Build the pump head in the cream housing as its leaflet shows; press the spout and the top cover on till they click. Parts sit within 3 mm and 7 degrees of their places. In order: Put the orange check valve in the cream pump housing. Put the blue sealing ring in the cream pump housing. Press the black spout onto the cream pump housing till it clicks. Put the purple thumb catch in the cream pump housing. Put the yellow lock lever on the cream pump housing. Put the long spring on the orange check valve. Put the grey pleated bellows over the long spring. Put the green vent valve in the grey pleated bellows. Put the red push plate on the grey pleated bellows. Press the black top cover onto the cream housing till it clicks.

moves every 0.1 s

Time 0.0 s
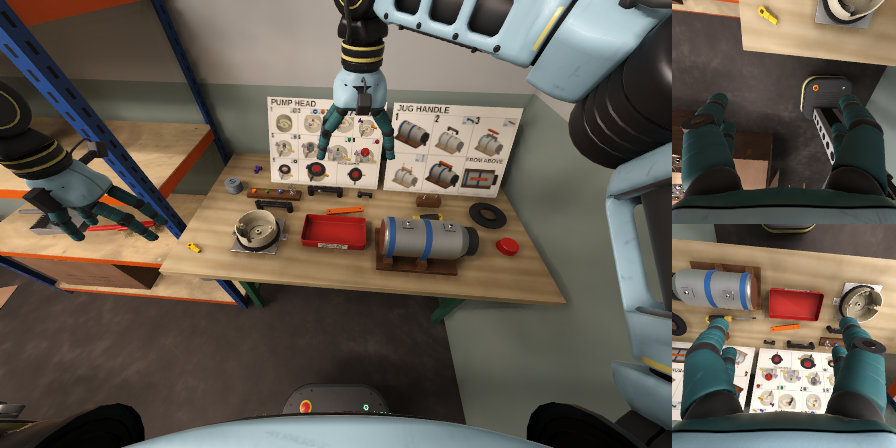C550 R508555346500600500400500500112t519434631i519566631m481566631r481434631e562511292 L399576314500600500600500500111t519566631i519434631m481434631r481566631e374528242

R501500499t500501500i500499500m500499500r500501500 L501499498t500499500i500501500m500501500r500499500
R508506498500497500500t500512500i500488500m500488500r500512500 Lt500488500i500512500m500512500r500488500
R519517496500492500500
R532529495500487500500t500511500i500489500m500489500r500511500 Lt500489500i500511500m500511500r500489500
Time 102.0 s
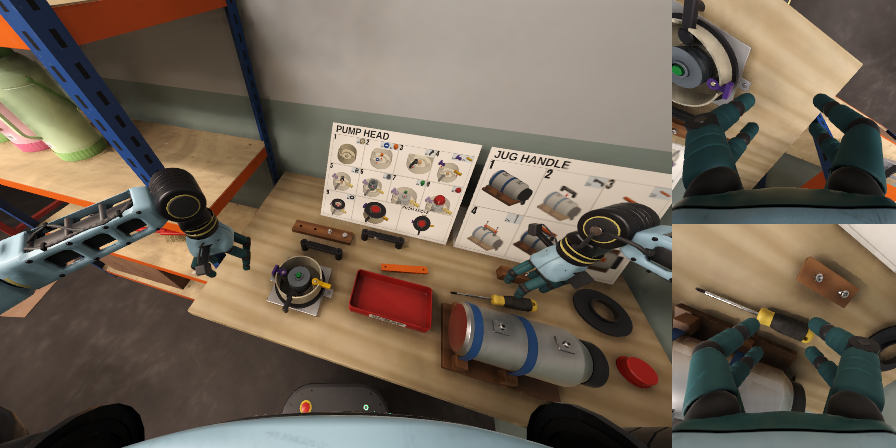C550 R615621304499600500599501517050t519467631i519533631m481533631r481467631e626547233 L434612316500600501403501477059t519538631i519462631m481462631r481538631e379560264

R564509464500516499500e497504463
R563508462500516499500e496502466
R560509458500516499500e494503466
R558509455500516499500
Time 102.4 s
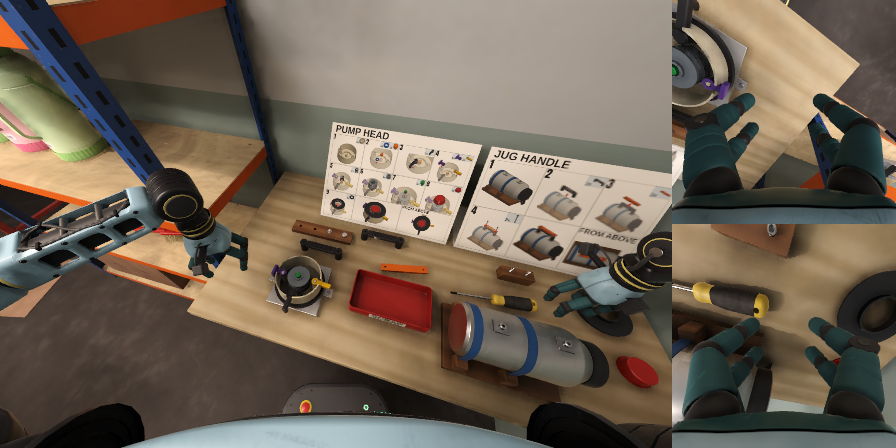C550 R632624294499600500600501502050t519467631i519533631m481533631r481467631e624548221 L433612316500600501403500477059t519538631i519462631m481462631r481538631e378559263

R556509452500516499500
R554509450500516500500
R552508447499516500500
R548508447499515499500e492500477
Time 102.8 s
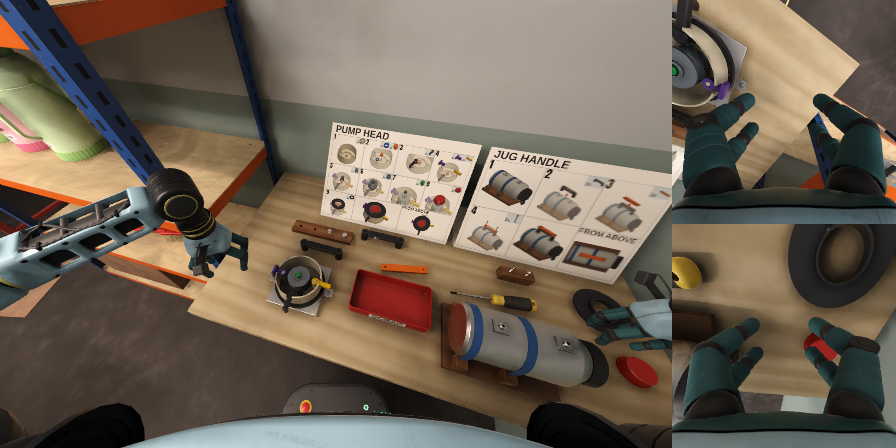C550 R651627277499600500598501482050t519467631i519533631m481533631r481467631e622549212 L434613316500600501403500477059t519538631i519462631m481462631r481538631e378559263

R542507450500513499500e492501479
R534505457500511499500e493503483
R522503470
hold
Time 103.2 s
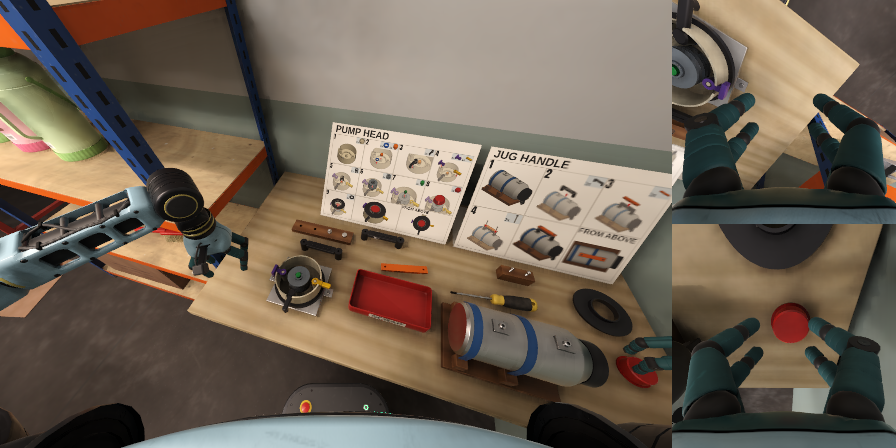C550 R662629265499600500596501471050t519467631i519533631m481533631r481467631e620549206 L434613316500600501403500477059t519538631i519462631m481462631r481538631e378559263

R504500494
hold
L499500499
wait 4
R499499499
hold
hold
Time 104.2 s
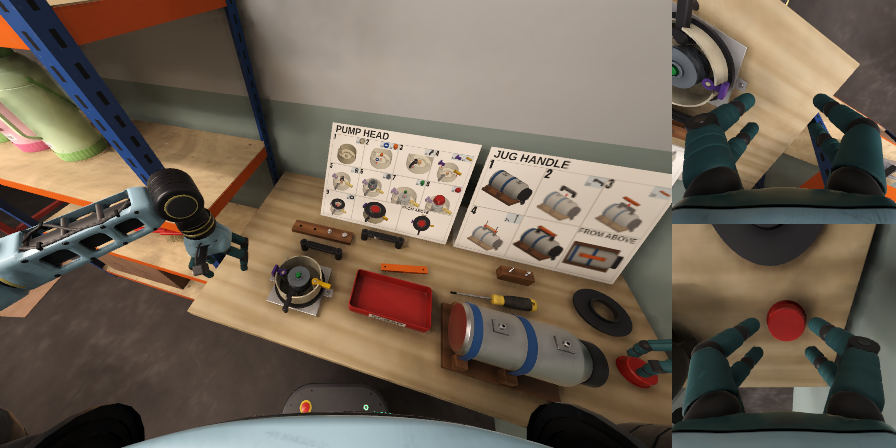C550 R662629264500600500596500471050t519467631i519533631m481533631r481467631e620549206 L434613316500600501403500477059t519538631i519462631m481462631r481538631e378559263

R500510499
R501521499500501500500
R502528499
R501527499
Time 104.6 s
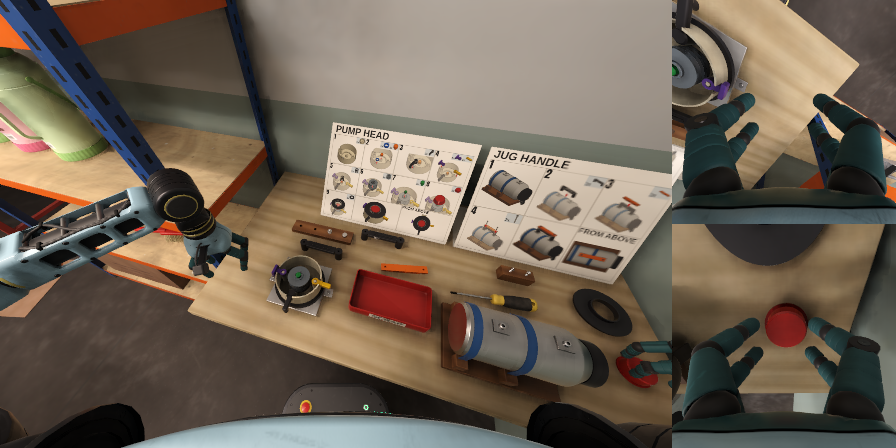C550 R663634264499600500595501470050t519467631i519533631m481533631r481467631e620550208 L434613316500600501403500477059t519538631i519462631m481462631r481538631e378559263

R500519499
hold
hold
Rt500506500i500494500m500494500r500506500
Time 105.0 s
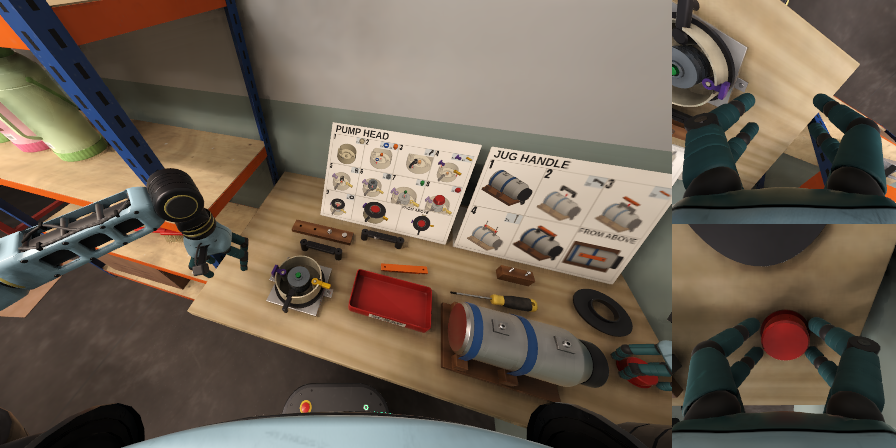C550 R663639264499600500595500470050t519467631i519533631m481533631r481467631e621550210 L433613316500600501403500477059t519538631i519462631m481462631r481538631e378559263

Rt500512500i500488500m500488500r500512500
R500499499i500488500
Rt500503499i500495499m500495499r500505499
Rt500505498i500492498m500491498r500507498
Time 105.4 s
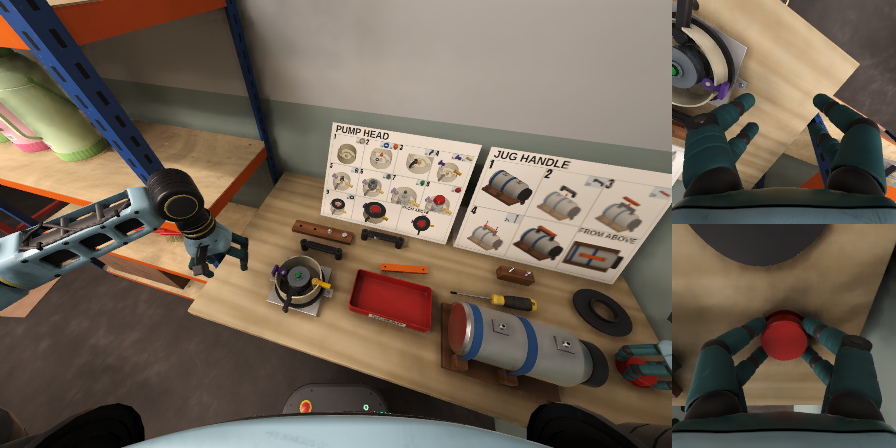C550 R663639264500600500595500470036t519475632i519527632m481527632r481474631e621550210 L434613316500600501403500477059t519538631i519462631m481462631r481538631e378559263

Rt500504498m500492498
Rt500504499i500495499m500494499r500505499
Rt500503499m500494498
hold
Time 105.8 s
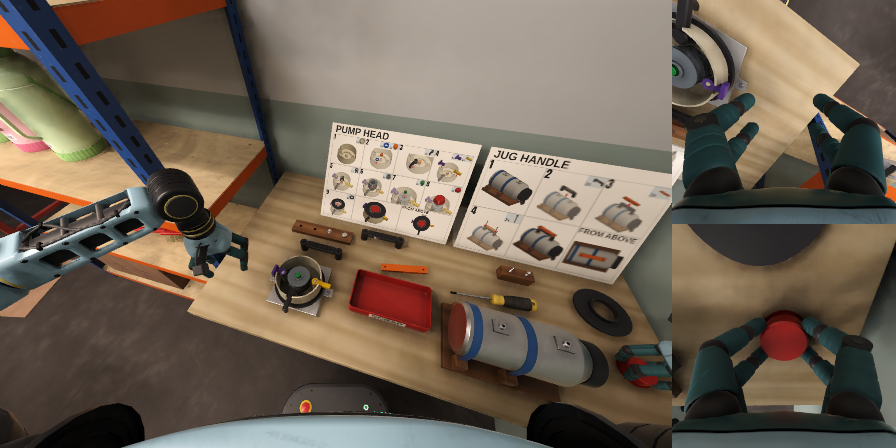C550 R663639264500600500595500470036t519474631i519526631m481526631r481474631e621550210 L433613316500600501403500477059t519538631i519462631m481462631r481538631e378559263

hold
R498491500
R495483503e497500493
R486475512
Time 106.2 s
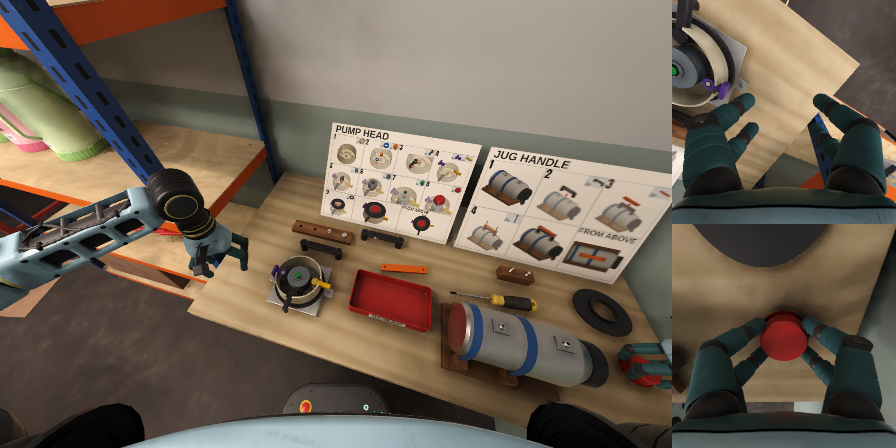C550 R662636264500600500595500470036t519474631i519526631m481526631r481474631e621550209 L433613316500600501403500477059t519538631i519462631m481462631r481538631e378559263

R474473522
R462476533t500504499i500494498r500506498
R453481540t500505499i500493498m500492498r500507498
R447486543i500492498m500491498r500508498e505498513
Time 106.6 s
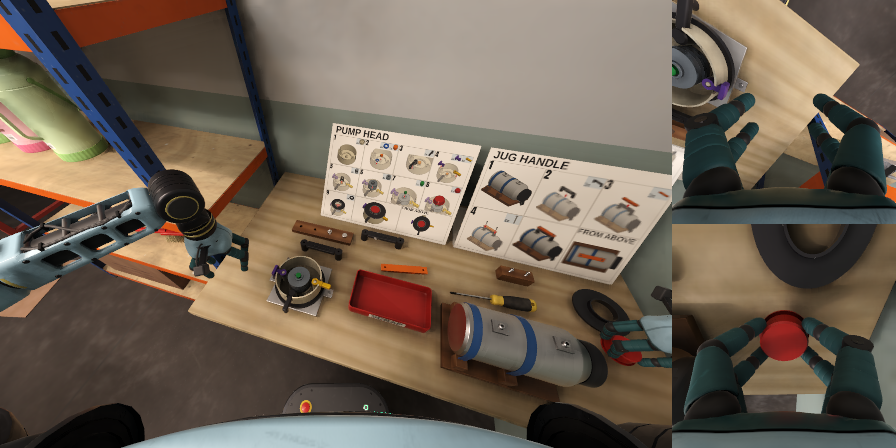C550 R651630275500600500595500470036t519474631i519526631m481526631r481475631e621549209 L434613316500600501403500477059t519538631i519462631m481462631r481538631e378559263

R444490543e506502518
R442493542
R442493541
R440494540
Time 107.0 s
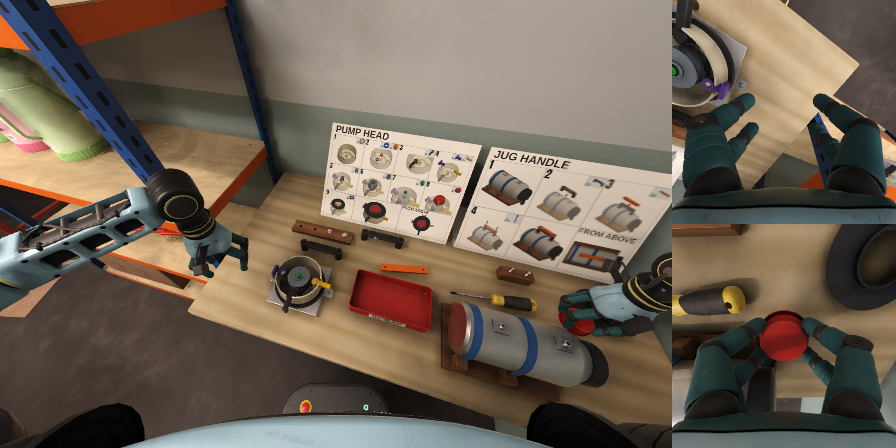C550 R636627287500600500595500470035t519474631i519526631m481526631r481475631e623549215 L434613316500600501403500477059t519538631i519462631m481462631r481538631e378559263

R439494538
R438494537i500494499m500493499r500506499
R438494535t500503500i500495499m500494499r500505499
R437495533t500504500i500494499m500493499r500506499
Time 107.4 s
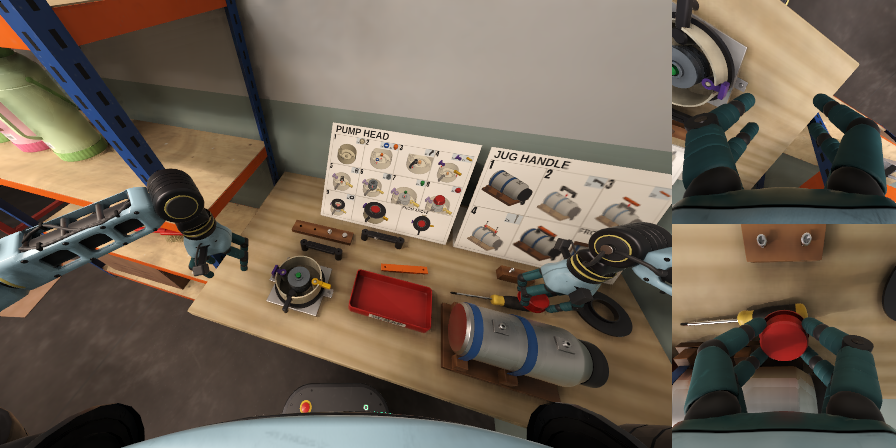C550 R615625300500600499595500470036t519474631i519526631m481526631r481474631e625548226 L434613316500600501403500477059t519538631i519462631m481462631r481538631e378559263

R435495531m500494499r500505499
R434494529t500504499m500493499r500506499
R433494527m500494499
R433494524m500493498
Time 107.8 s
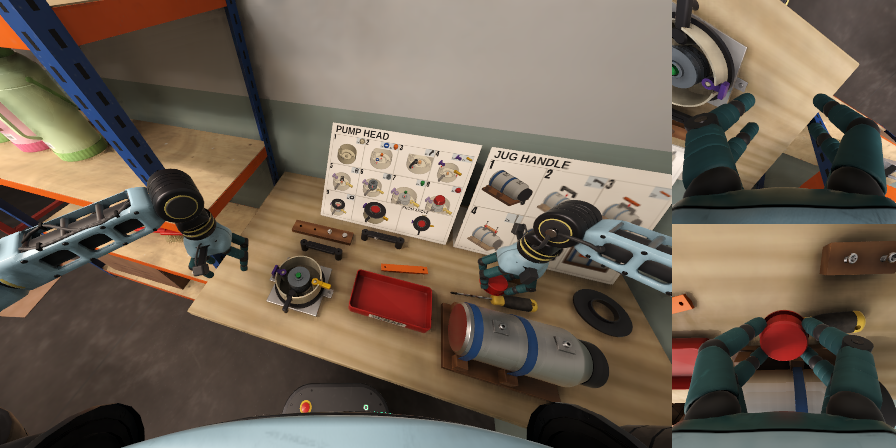C550 R594624310500600499595500470036t519474631i519526631m481526631r481474631e625548241 L434613316500600501403500477059t519538631i519462631m481462631r481538631e378559263

R432494522t499505499i500492498m500492498r500508498e489498554
R432494520m500491498e484496555
R431494518
R431494516
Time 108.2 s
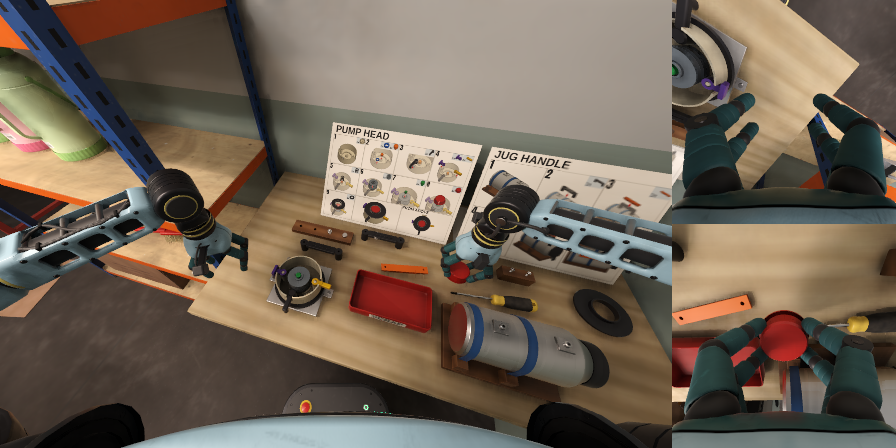C550 R576622316500600499595500470035t518474631i519526631m481526631r481475631e621547258 L434613316500600501403500477059t519538631i519462631m481462631r481538631e378559263

R430494514
R429494512
R429494510
R429494507e459498549
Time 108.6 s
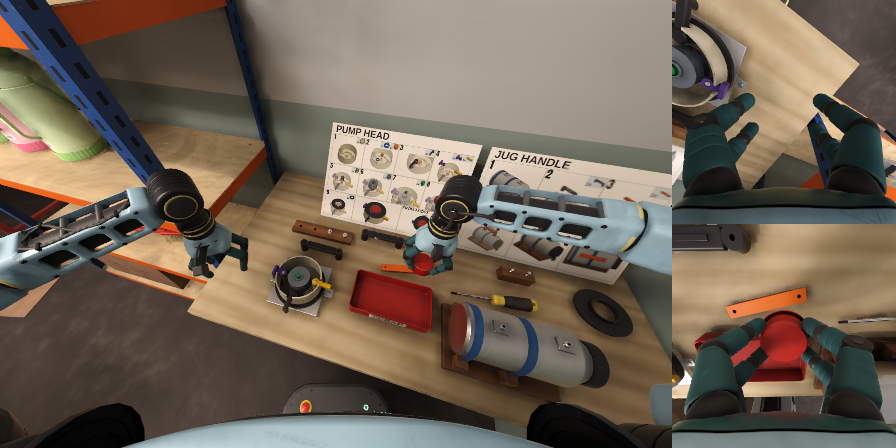C550 R551621321500600499595499470035t518474631i519526631m481526631r481475631e612547275 L434613316500600501403500477059t519538631i519462631m481462631r481538631e378559263

R428494505e456497546
R428494502
R428494500
R429494498
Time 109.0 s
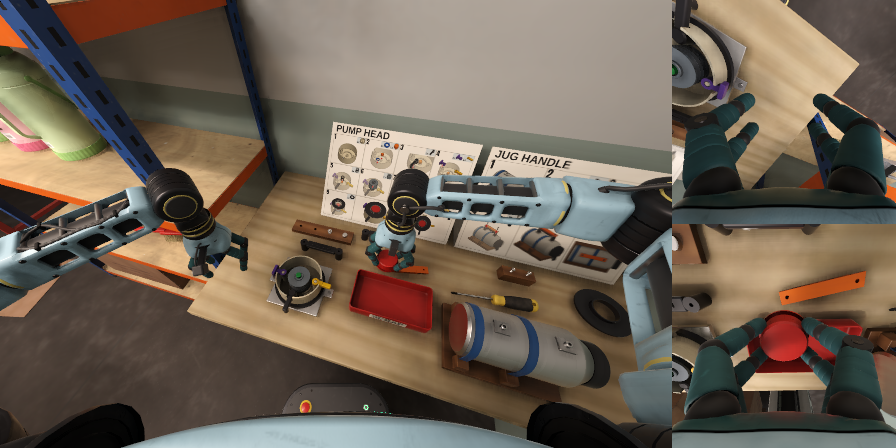C550 R529619322500600499595499470035t518474631i519526631m481526631r481475631e598546289 L434612316500600501403500477059t519538631i519462631m481462631r481538631e378559263

R429495496
R429494495
R429495493
R429495491
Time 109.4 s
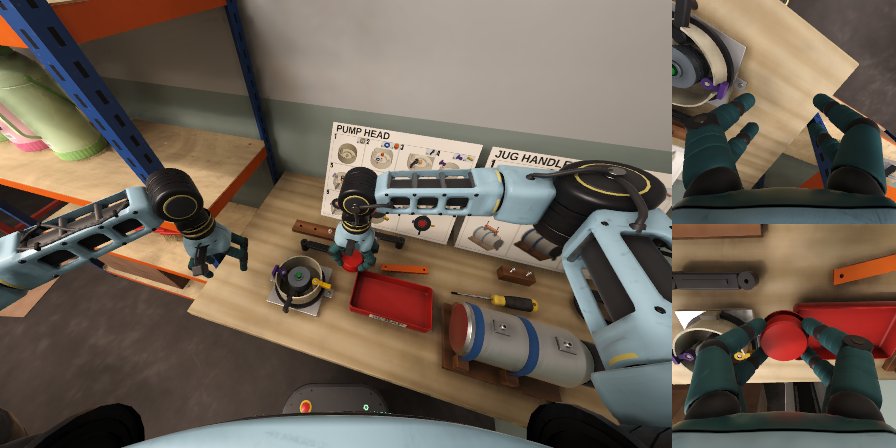C550 R506617321500600499595499470035t518474631i519526631m481526631r481475631e580547298 L434612316500600501403500477059t519538631i519462631m481462631r481538631e378559263

R430495489
R430496487
R433498486
R441503487
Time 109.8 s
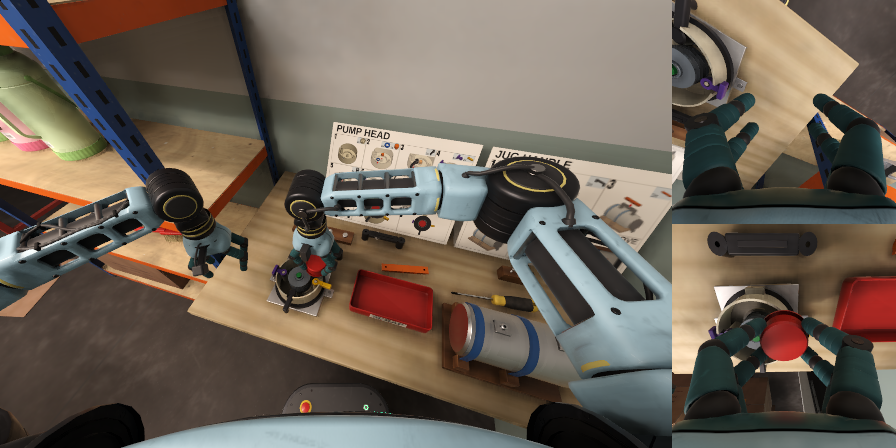C550 R484616318501600499595499470035t518474631i519526631m481526631r481475631e560548302 L434613316500600501403500477059t519538631i519462631m481462631r481538631e379559263

R452507489
R469507492
hold
hold
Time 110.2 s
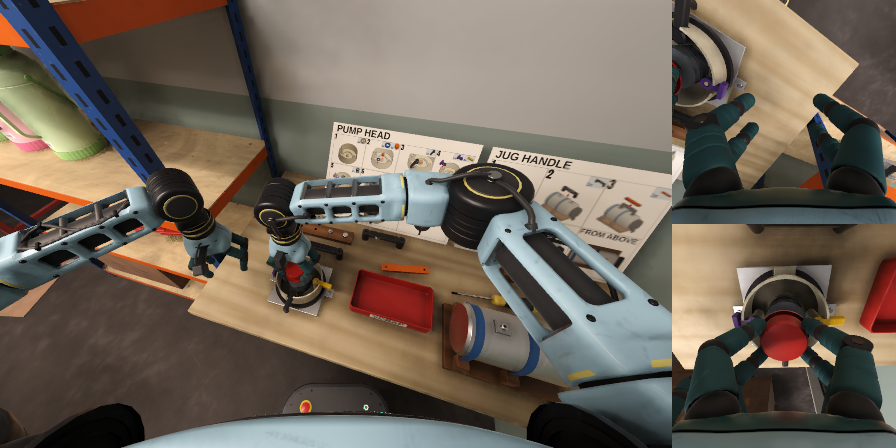C550 R474618315500600499595500470035t518474631i519526631m481526631r481475631e549550301 L434613316500600501403500477059t519538631i519462631m481462631r481538631e379559263

Rt500503499i500496499m500495499r500505499
hold
hold
Ri500495499
hold
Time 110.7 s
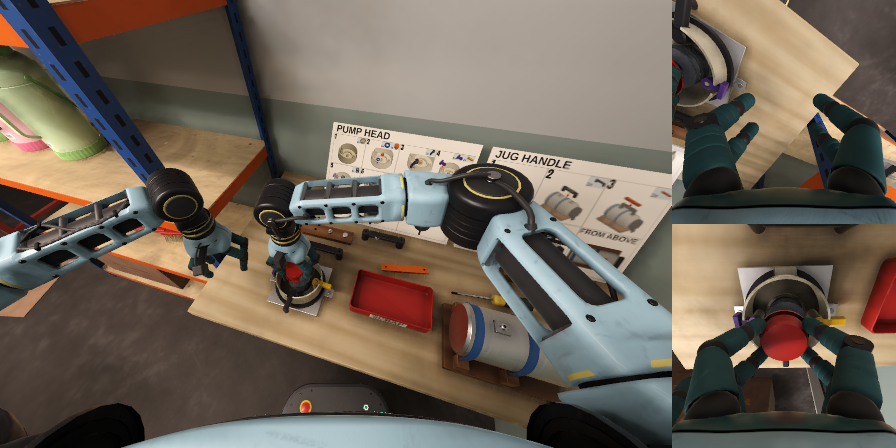C550 R474618316500600500595500470036t519474631i519526631m481526631r481474631e548550301 L434613316500600501403500477059t519538631i519462631m481462631r481538631e379559263

R502500499
R503500499
hold
hold
hold
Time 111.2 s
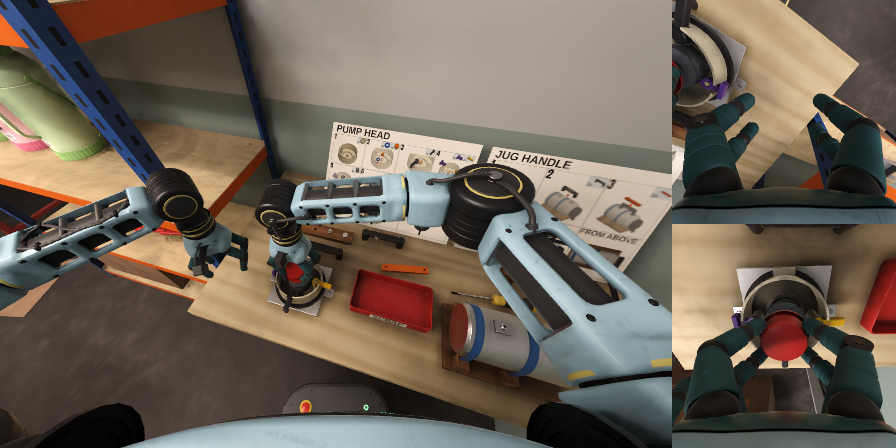C550 R474619316500600500595500470036t519474631i519526631m481526631r481474631e549550301 L434613316500600501403500477059t519538631i519462631m481462631r481538631e379559263

hold
R502503500499500500500
R502507500
R502510500
R502512499
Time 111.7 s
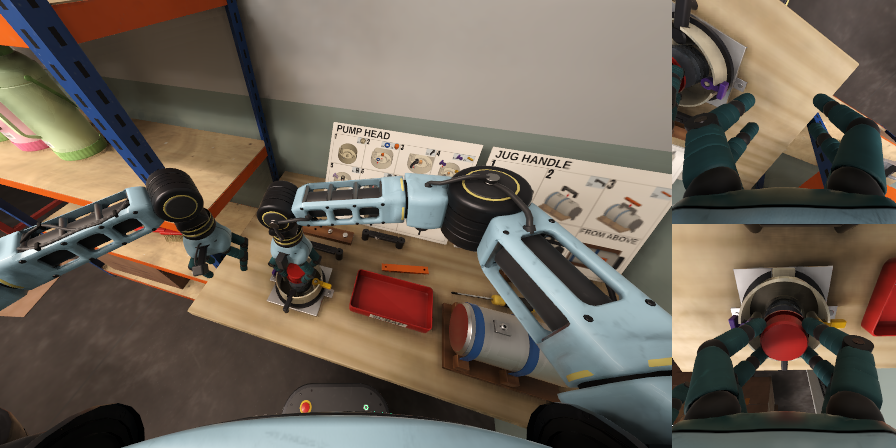C550 R475621316500600499595500470036t519474631i519526631m481526631r481474631e549551301 L434613316500600501403500477059t519538631i519462631m481462631r481538631e379559263

R501511499
R501510499
R501508499
R501507499
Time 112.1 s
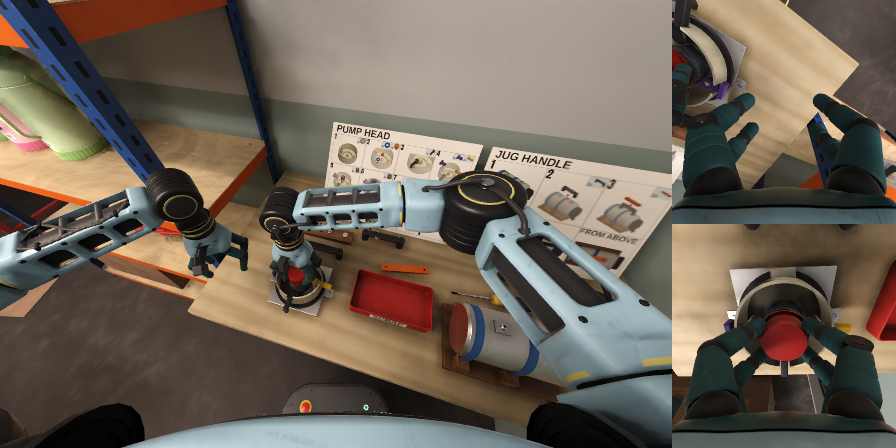C550 R475624316500600499595500470036t519474631i519526631m481526631r481474631e548553301 L434613316500600501403500477059t519538631i519462631m481462631r481538631e379559263

R501505499
R501503499
hold
hold
hold
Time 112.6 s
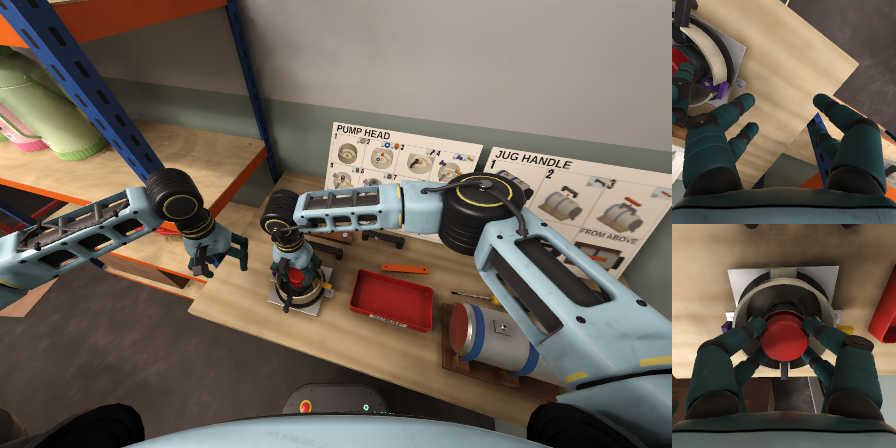C550 R475625316500600499595500470036t519474631i519526631m481526631r481474631e548554301 L434613316500600501403500477059t519538631i519462631m481462631r481538631e379559263

Rt500502500i500496499m500495499r500503499
Rt500501500i500499500m500498500r500501500
Rt500499500i500501500m500501500r500499500
Rt500497500i500503500m500503500r500497500
Rm500503500
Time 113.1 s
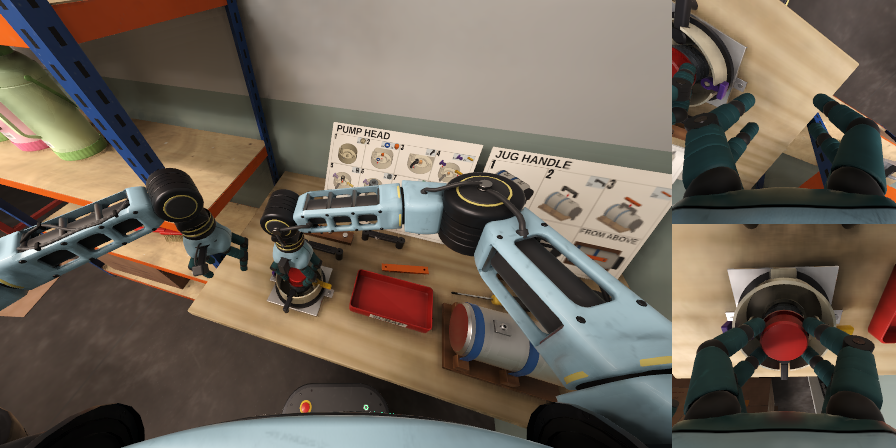C550 R475625316500600499595500470039t519473631i519528631m481528631r481473631e548554301 L434613316500600501403500477059t519538631i519462631m481462631r481538631e379559263

Ri500502500
hold
Rt500499500r500499500
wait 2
R501483499
R503465499t500494500i500507500m500506500r500494500
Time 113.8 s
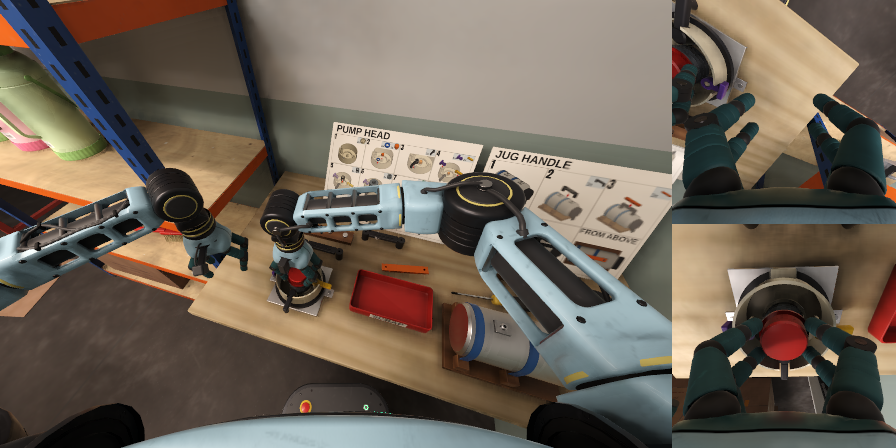C550 R475625316500600499595500470043t519470631i519529631m481529631r481471631e548553301 L434613316500600501403500477059t519538631i519462631m481462631r481538631e379559263

R511448498t500493500i500508500m500508500r500492500
R523443497m500507500e526469503 Le500500500
R540451495t500497500
R555464494
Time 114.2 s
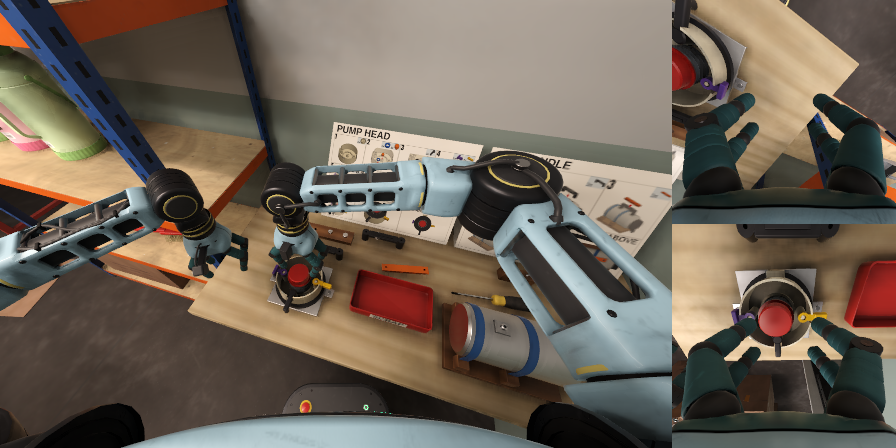C550 R480609315499600499595501470057t519464631i519536631m481536631r481464631e556545302 L434613316500600501403500477059t519538631i519462631m481462631r481538631e379559263

R566481492
R572494492
R574503492
R574507491
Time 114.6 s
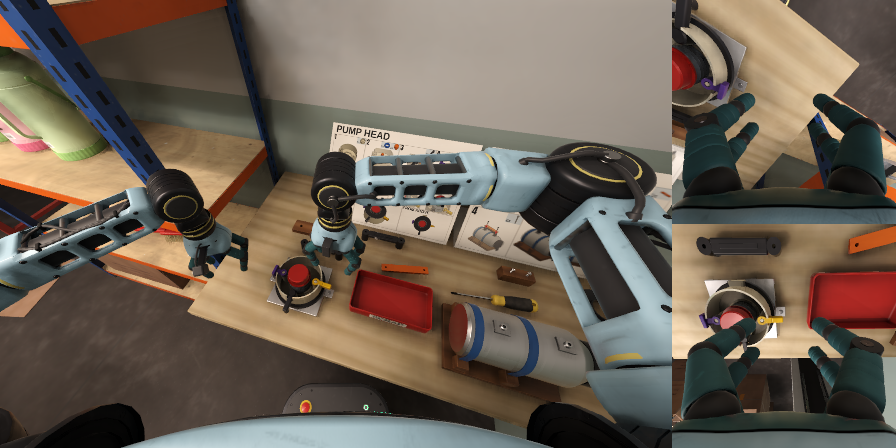C550 R500605313499600500595501470058t519463631i519537631m481537631r481463631e576542299 L434613316500600501403500477059t519538631i519462631m481462631r481538631e378559262

R574509491
R574510491
R574510491
R574511491
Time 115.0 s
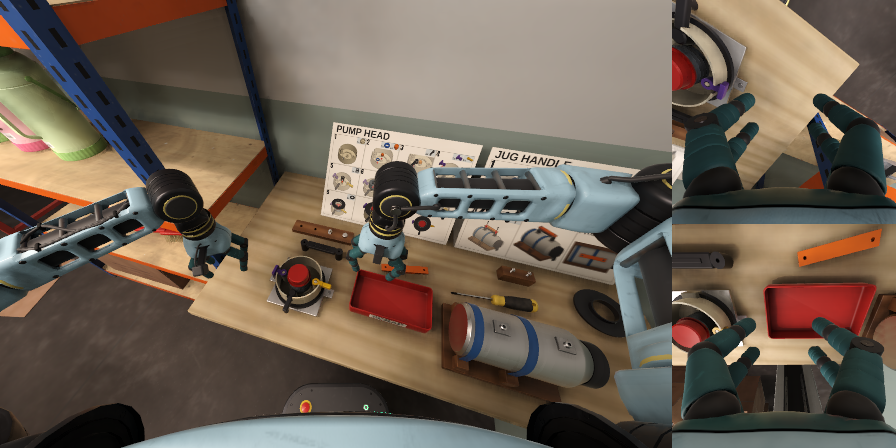C550 R523608311499600500595501470058t519463631i519537631m481537631r481463631e597544289 L434613316500600501403500477059t519538631i519462631m481462631r481538631e378559262

R574510491e554502451
R574510491e551502446
R574510491e545503443
R573510491e539504441
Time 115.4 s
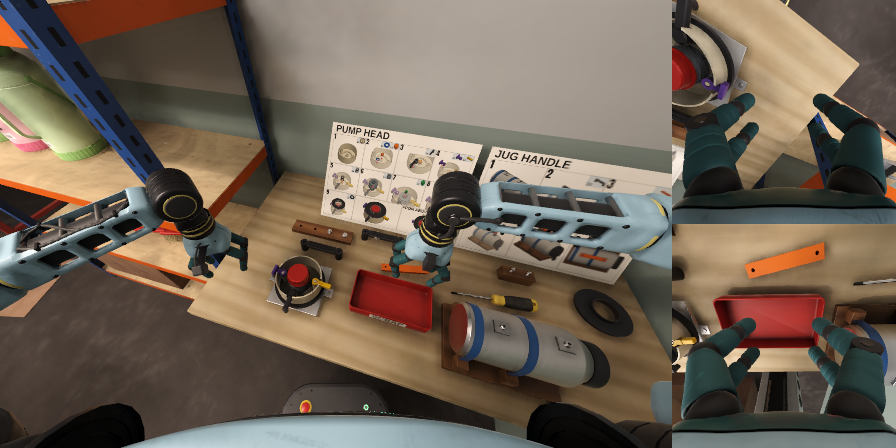C550 R546610309499600499595501470058t519463631i519537631m481537631r481463631e613545273 L434612316500600501403500477059t519538631i519462631m481462631r481538631e378559263

R573510491
R573510491
R574510491500500499500
R574511491
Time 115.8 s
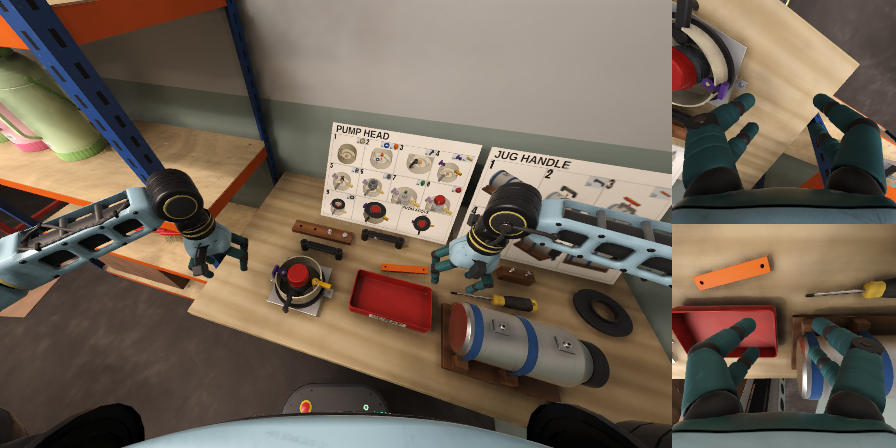C550 R568614307499600499595501470058t519463631i519537631m481537631r481463631e623546254 L434613316500600501403500477059t519538631i519462631m481462631r481538631e378559263

R574511491
R574510491
R574510491
R574510491
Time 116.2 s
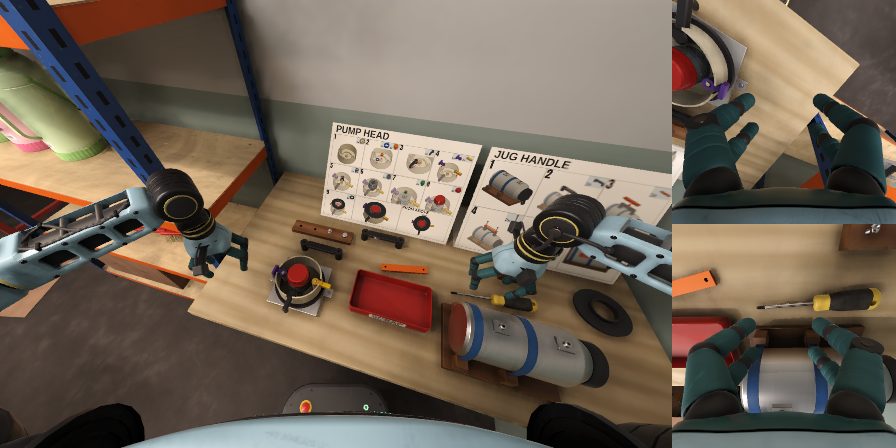C550 R591617304499600499595501470058t519463631i519537631m481537631r481463631e626548237 L434613316500600501403500477059t519538631i519462631m481462631r481538631e378559263

R573510491
R573510491
R573509491e498502480
R573509491e498504485
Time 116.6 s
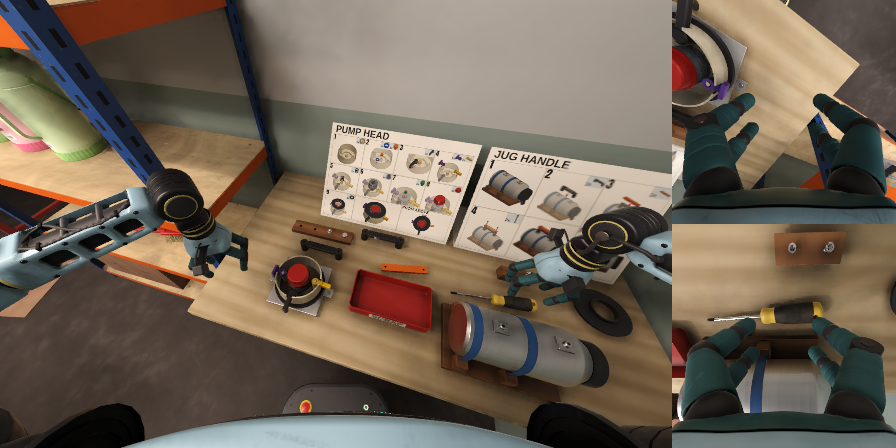C550 R611620302499600499595501470058t519463631i519537631m481537631r481463631e625548229 L434613316500600501403500477059t519538631i519462631m481462631r481538631e378559263

R573509491
R573510492
R573510492
R573510491
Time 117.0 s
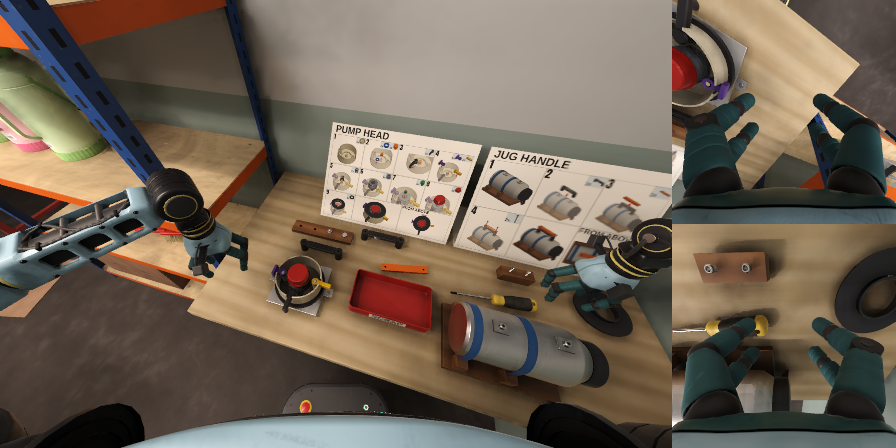C550 R636623300498600499595501470058t519463631i519537631m481537631r481463631e625548227 L434613316500600501403500477059t519538631i519462631m481462631r481538631e378559263

R572509491501500498500
R570509492
R564508493
R554506494
